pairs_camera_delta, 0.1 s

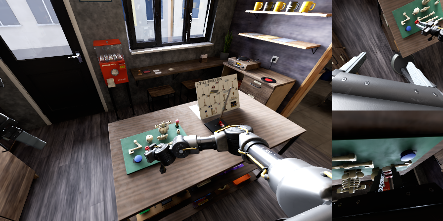R -95 237 762, -45 20 87, -78 39 -49, 22. L -394 80 360, 7 59 81, 97 16 -20, 110. Base. Camera 732, 0 -78 -63

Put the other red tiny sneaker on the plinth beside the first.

R: position x=+0 y=-2 z=-1 rotation rx=+0.0 ry=+0.0 rz=-0.1 grip=-22 | L: position x=+0 y=+0 z=+0 | base forward=+0 left=+0 turn_left=+0.0
